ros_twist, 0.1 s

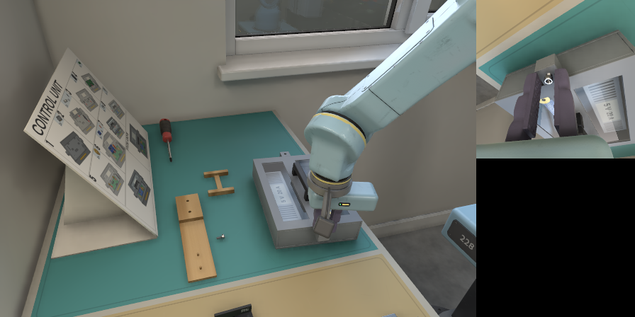R 487 -102 67, 0 0 -100, 95 -32 0, 16. Base. Camera 738 264 495, -21 -80 -57, -97 25 1

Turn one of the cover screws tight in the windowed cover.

twist: {linear: {x: 0.001, y: 0.016, z: -0.001}, angular: {x: 0.00, y: -0.01, z: 2.04}}
gripper: {position: 0.016}
cmd_vel: {linear: {x: 0.000, y: 0.000}, angular: {z: 0.00}}
